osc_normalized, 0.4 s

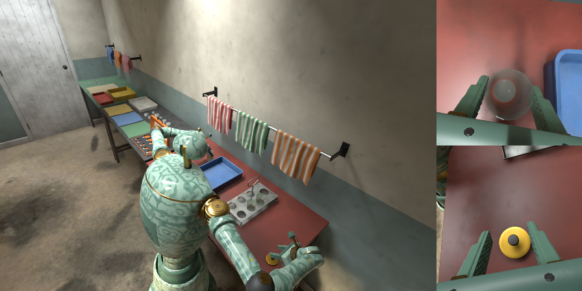R 304 -439 89, 0 71 -71, 100 0 0, 50. L 556 418 74, 48 -8 -87, -17 -98 -1, 57. Base. Camera -307 -724 1084, 53 64 -55, 78 -63 2

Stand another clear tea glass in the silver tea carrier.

[0.000, 0.000, 0.000, 0.000, 0.000, 0.000, 0.09, -0.002, 0.001, 0.083, 0.000, 0.000, 0.000, 0.02, 0.000, 0.000, 0.000]
